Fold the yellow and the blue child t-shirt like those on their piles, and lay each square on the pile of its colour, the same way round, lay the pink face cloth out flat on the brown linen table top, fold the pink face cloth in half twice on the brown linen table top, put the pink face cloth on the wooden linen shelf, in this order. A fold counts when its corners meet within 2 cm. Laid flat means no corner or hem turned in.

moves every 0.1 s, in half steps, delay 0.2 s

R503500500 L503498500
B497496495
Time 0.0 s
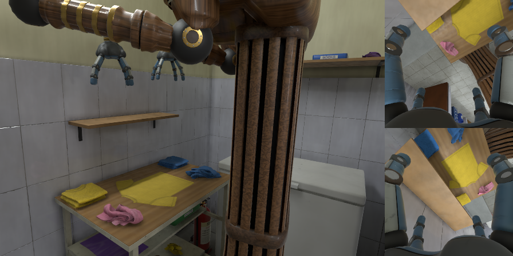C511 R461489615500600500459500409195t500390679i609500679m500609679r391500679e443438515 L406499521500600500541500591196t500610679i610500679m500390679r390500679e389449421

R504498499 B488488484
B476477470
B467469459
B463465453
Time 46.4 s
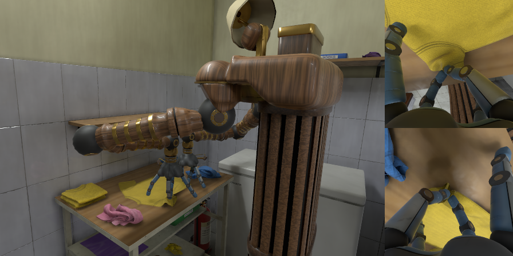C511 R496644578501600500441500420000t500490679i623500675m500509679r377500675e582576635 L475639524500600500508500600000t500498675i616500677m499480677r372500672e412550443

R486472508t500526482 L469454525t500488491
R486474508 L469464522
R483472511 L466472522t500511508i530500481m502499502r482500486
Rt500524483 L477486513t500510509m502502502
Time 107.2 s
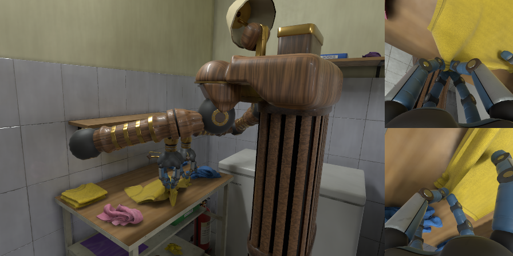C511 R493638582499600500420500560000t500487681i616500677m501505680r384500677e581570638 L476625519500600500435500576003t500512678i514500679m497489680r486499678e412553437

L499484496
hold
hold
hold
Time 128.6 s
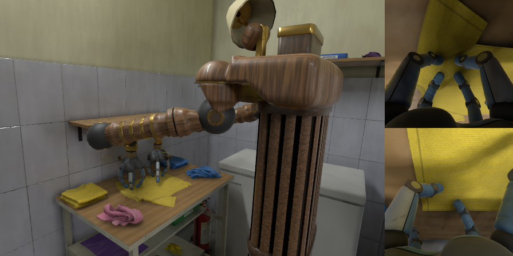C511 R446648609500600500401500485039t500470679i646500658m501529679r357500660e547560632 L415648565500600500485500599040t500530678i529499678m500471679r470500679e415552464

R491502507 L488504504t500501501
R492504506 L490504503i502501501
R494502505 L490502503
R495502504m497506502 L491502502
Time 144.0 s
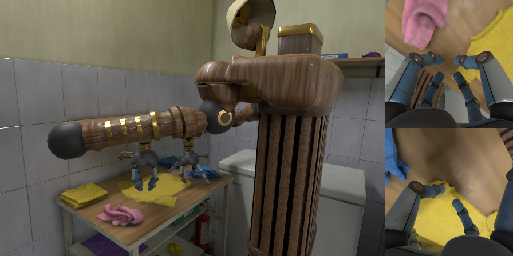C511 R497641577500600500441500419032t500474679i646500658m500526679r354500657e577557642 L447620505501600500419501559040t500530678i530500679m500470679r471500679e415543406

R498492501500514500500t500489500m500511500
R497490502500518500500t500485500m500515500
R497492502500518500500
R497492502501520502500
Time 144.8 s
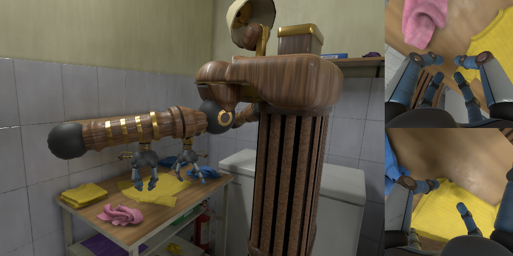C511 R496638578500600500422500437063t500459679i646500658m500541679r354500657e578559642 L447620505501600500419501559040t500530678i530500679m500470679r471500679e415543406

R495492504500528500500
R497494505500528500500e502508499
R497494505500530500500
R497492505500530500500
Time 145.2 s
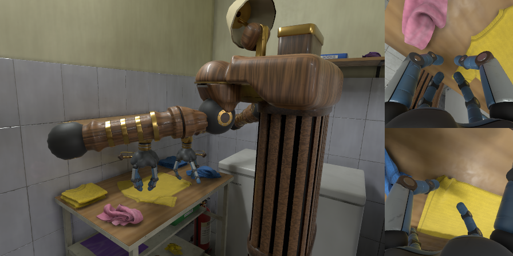C511 R494637580500600500411500455063t500459679i646500658m500541679r354500657e578561641 L447620505501600500419501559040t500530678i530500679m500470679r471500679e415543406

R497494505500530500500
R498496504500530500500
R497496502501530502500
R497496502501532502500e499510496
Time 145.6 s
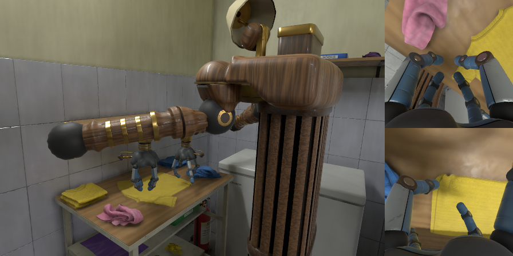C511 R493636581500600500403500477063t500459679i646500658m500541679r354500657e579564640 L447620505501600500419501559040t500530678i530500679m500470679r471500679e415543406

R498498504500532500500
R498498504500530500500
R500498503500530500500
R500498503500530500500
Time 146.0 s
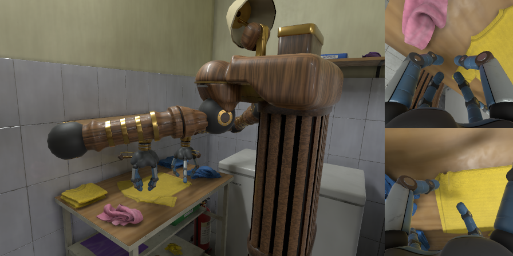C511 R492635582500600500400500501063t500459679i646500658m500541679r354500657e579567639 L447620505501600500419501559040t500530678i530500679m500470679r471500679e415543406

R500498503500530500500
R500500503501528502500
R498502501501526502500e499510496
R500508500502526499500
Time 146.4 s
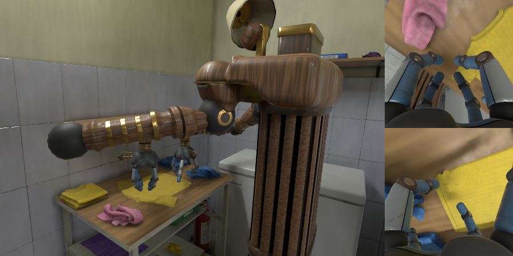C511 R492635583500600500403500524063t500459679i646500658m500541679r354500657e580571638 L447620505501600500419501559040t500530678i530500679m500470679r471500679e415543406

R501514502502526499500
R501520502502524499500
R501524502503522500500
R501526502503520500500
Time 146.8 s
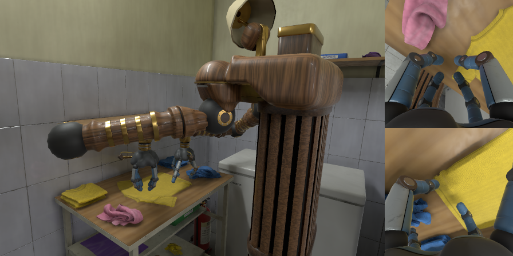C511 R491638583501600501410500543063t500459679i646500658m500541679r354500657e580575636 L447620505501600500419501559040t500530678i530500679m500470679r471500679e415542406

R503526500502518499500
R501522502502516499500
R500520500503514500500
R502510499503508500500
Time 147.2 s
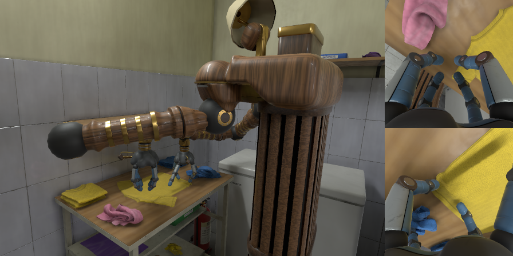C511 R491644584502600502417500556063t500459679i646500658m500541679r354500657e581579634 L447620505501600500419501559040t500530678i530500679m500470679r471500679e415542406

hold
hold
hold
R502500499
R502504499
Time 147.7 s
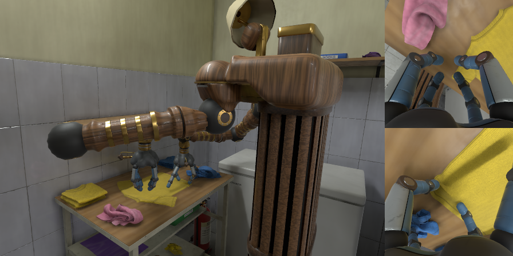C511 R491646584502600503419500559063t500459679i646500658m500541679r354500657e581580633 L447620505501600500419501559040t500530678i530500679m500470679r471500679e415542406

R503508500
R503508500
R502506499
hold
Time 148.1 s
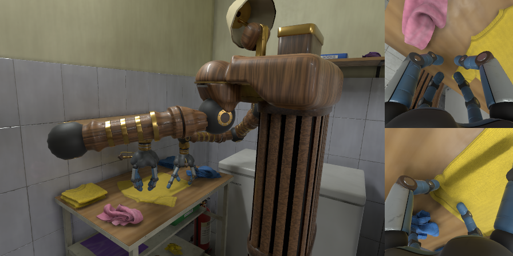C511 R492647584502600503419500559063t500459679i646500658m500541679r354500657e581581633 L447620505501600500419501559040t500530678i530500679m500470679r471500679e415543406

hold
R500502500m501501500
Rt500499500
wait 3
R503502500
Rm501502501
R502502499
hold
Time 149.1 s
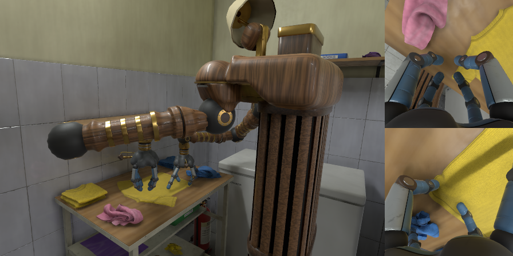C511 R491648584502600503419500559063t500458679i646500658m500541679r354500657e581581633 L447620505501600500419501559040t500530678i530500679m500470679r471500679e415543406

hold
Rt500504500m500496500
hold
Rt500505500m500496500
Rt500505500m500496500
Rm500496500
Rt500504500m500496500
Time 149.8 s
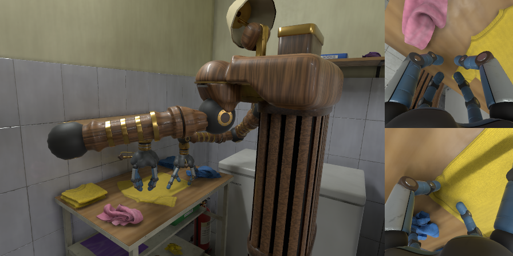C511 R491648584502600503419500559055t500463679i646500658m500538678r354500657e581581633 L447620505501600500419501559040t500530678i530500679m500470679r471500679e415543406

Rt500504500m500496500
Rt500504500m500496500
Rt500504500m500496500
Rt500504500m500496500
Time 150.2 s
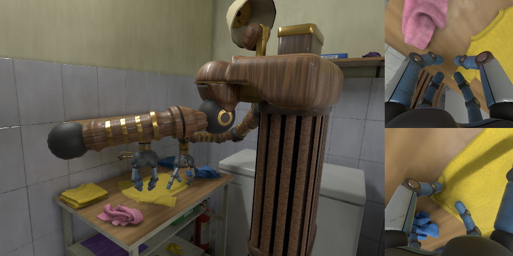C511 R491648584502600503419500559046t500468678i646500658m500533678r354500657e581581633 L447620505501600500419501559040t500530678i530500679m500470679r471500679e415543406

Rt500504500m500496500
Rt500504500m500496500
R503504500t500504500m500496500
Rt500504501m500496501
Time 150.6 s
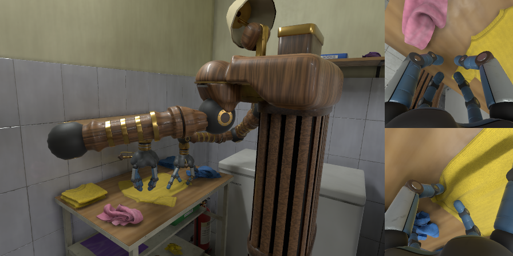C511 R491648584502600503419500559036t500473678i646500658m500529678r354500657e581581633 L447620505501600500419501559040t500530678i530500679m500470679r471500679e415543406

R503502500t500504501m500496501
Rt500504500m500496500
Rt500506500m500495500
Rt500506500m500495500
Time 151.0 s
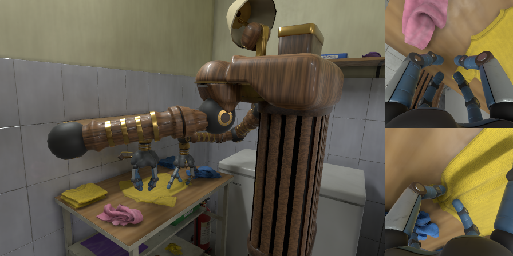C511 R492647584502600503419500559027t500478679i646500658m500525679r354500657e581581633 L447620505501600500419501559040t500530678i530500679m500470679r471500679e415543406

R500502500t500503500m500496500
Rt500499499m500495500
Rm500495500
Rm500495500
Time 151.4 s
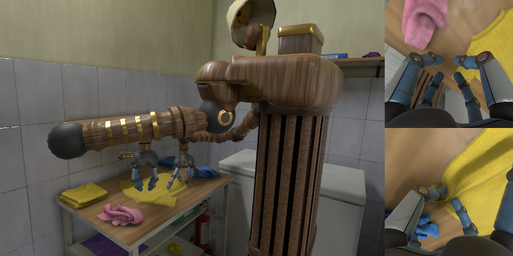C511 R492647584502600503419500559018t500482680i646500658m500520679r354500657e581581633 L447620505501600500419501559040t500530678i530500679m500470679r471500679e415543406

Rm500495500
Rm500495500
Rm500495500
Rm500495500
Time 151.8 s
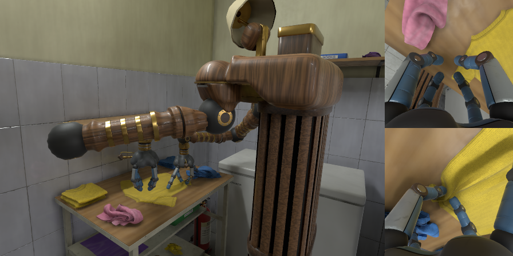C511 R491647584502600503419500559014t500480679i646500658m500514679r354500657e581581633 L447620505501600500419501559040t500530678i530500679m500470679r471500679e415543406

Rm500495500
Rm500495501
Rm500495502
R503504500m500495501
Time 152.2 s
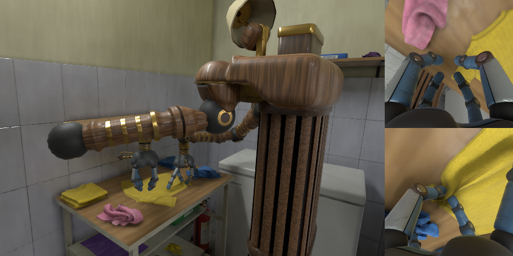C511 R491647584502600503419500559008t500480679i646500658m500508679r354500657e581581633 L447620505501600500419501559040t500530678i530500679m500470679r471500679e415542406

Rt500504499i499500501m500497497r501500501
R504504499t500508497i495500504m500493494r504500503
Rt500509496i493500506m501492493r509500507
Rt500508496i492500506
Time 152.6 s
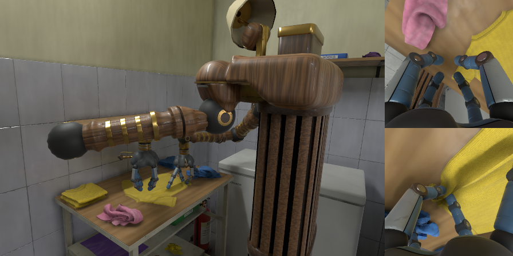C511 R491647584502600503419499559003t500479679i646500658m499502679r354500658e581581633 L447620505501600500419501559040t500530678i530500679m500470679r471500679e415543406

Ri492500506m500490495r508500506
Ri492500506r508500506
R500502500i492500505r508500506
Ri492500505r508500505
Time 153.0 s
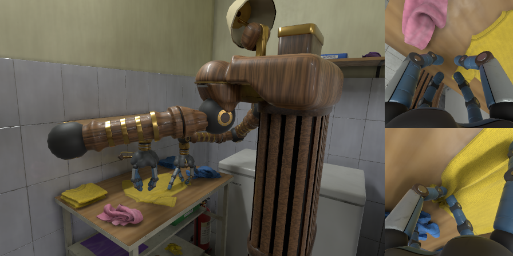C511 R492647584502600503419500559002t500481679i636500665m500503679r363500665e581581633 L447620505501600500419501559040t500530678i530500679m500470679r471500679e415542406

Ri492500505r508500505
Ri492500505r508500505
Ri491500505r508500505
Ri492500504r509500505
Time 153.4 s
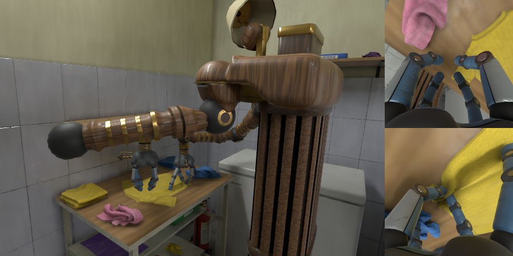C511 R491647584502600503419500559002t500481679i627500671m499503679r372500670e581581633 L447620505501600500419501559040t500530678i530500679m500470679r471500679e415542406

hold
Ri495500502
Rr504500502
Rr504500502
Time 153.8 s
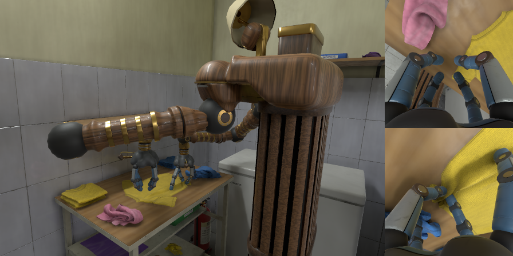C511 R491647584502600503419500559002t500481679i618500676m499503679r379500675e581581633 L447620505501600500419501559040t500530678i530500679m500470679r471500679e415543406

hold
hold
Rr503500501
hold
Rr503500501
Rr503500501
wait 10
R504500499498502501500
R506498498
R506496498498500501500
R508492497
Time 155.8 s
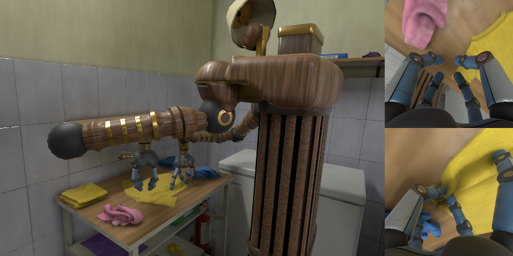C511 R492647584502600503420500559002t500481679i617500676m499503679r383500676e582582632 L447620505501600500419501559040t500530678i530500679m500470679r471500679e415543406

R509490498497500502500
R509490498
R508490497
R508490497498500501500
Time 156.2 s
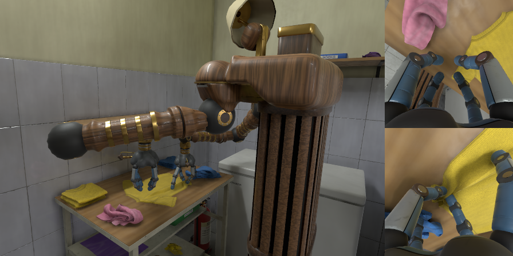C511 R493646583500600501419500559002t500481679i616500677m499503679r384500676e584581633 L447620505501600500419501559040t500530678i530500679m500470679r471500679e415542406

R508492497
R508494497497502500500
hold
hold
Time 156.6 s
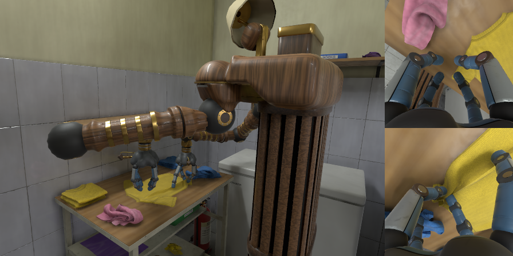C511 R494644582500600500419500559002t500481679i616500677m499503679r384500677e585582633 L447620505501600500419501559040t500530678i530500679m500470679r471500679e415542406

hold
R502498499
Rt500510495i502500499m501487492r498500499
R502496499t500517490i505500498m501476483r495500498
R502494499t500524484i504500498m500466473r497500499
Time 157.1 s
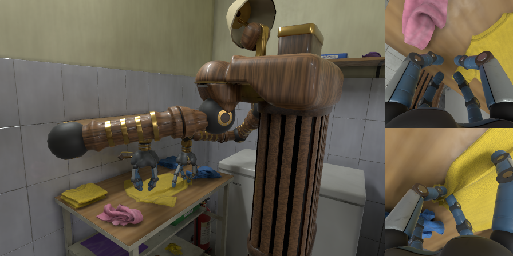C511 R494644582500600500420500560002t500481679i616500677m500503679r384500677e585582633 L447620505501600500419501559040t500530678i530500679m500470679r471500679e415542406

R503492500i501500500m500466473r500499500
R503492500t500524484i497500501r503500501
hold
Ri497500501r502500501
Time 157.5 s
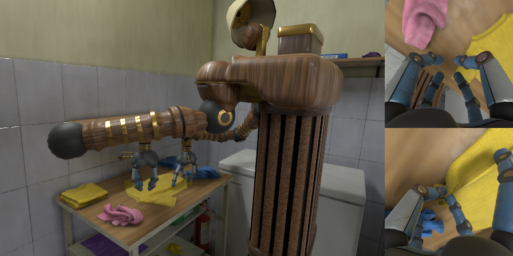C511 R495642582500600500420500560001t500481678i619500676m500502678r382500676e585581633 L447620505501600500419501559040t500530678i530500679m500470679r471500679e415542406

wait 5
R503498500
hold
hold
hold
R500496500
R500492500
R503490500
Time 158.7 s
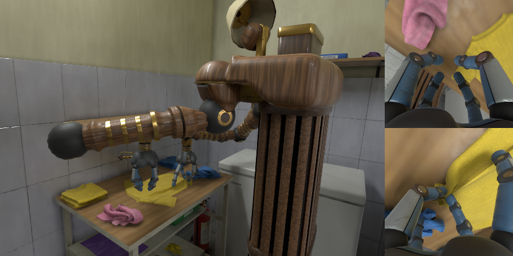C511 R495642582500600500420500560001t500481678i616500676m500502678r384500677e585581633 L447620505501600500419501559040t500530678i530500679m500470679r471500679e415542406

R503492500
hold
hold
R502492499
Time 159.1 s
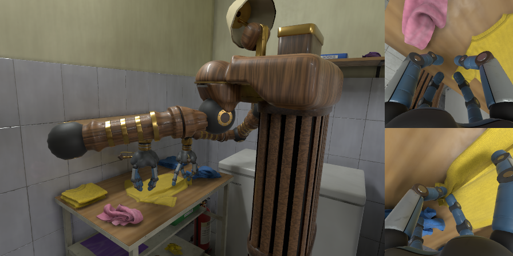C511 R495641582500600500420500560001t500481678i616500676m500502678r384500677e585581633 L447620505501600500419501559040t500530678i530500679m500470679r471500679e415543406

R502490499
R500490500
R501490502
hold
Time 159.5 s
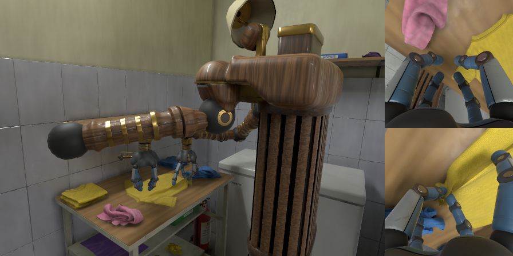C511 R495640582500600500420501560001t500481679i616500676m500502678r384500677e585581633 L447620505501600500419501559040t500530678i530500679m500470679r471500679e415543406

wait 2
R500492500
R500488500
R501486502
R501486502t500525484
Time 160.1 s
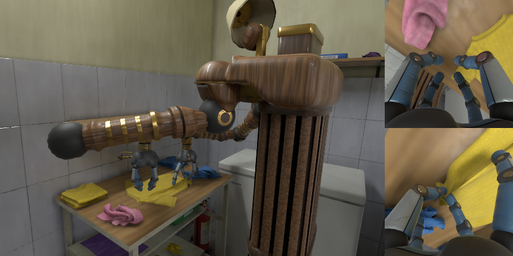C511 R495640582500600500420501560001t500481679i616500676m500501678r384500677e585580633 L447620505501600500419501559040t500530678i530500679m500470679r471500679e415542406

hold
hold
hold
R500488503
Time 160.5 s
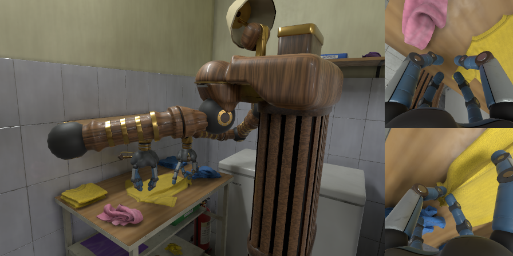C511 R495639582500600499420501560001t500480679i616500676m500501678r384500677e585580634 L447620505501600500419501559040t500530678i530500679m500470679r471500679e415542406

R500486503
R500484503
R500482503
hold
hold
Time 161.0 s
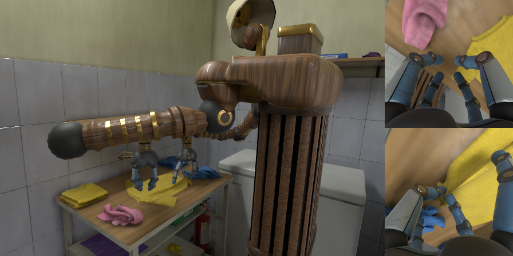C511 R495638582500600499420501560001t500479680i616500676m500500677r384500677e585580634 L447620505501600500419501559040t500530678i530500679m500470679r471500679e415542406

hold
R498484504
R498480504e493486508
R500478503e493476513
R500478503t500528482m499470476e491470515
Re493478511
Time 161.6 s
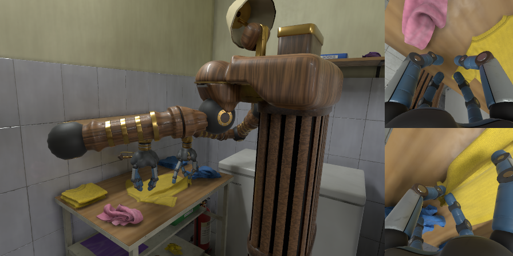C511 R495637582500600500420501560001t500478681i616500676m501498676r384500677e584578635 L447620505501600500419501559040t500530678i530500679m500470679r471500679e415543406

hold
hold
R500482503
R500480503
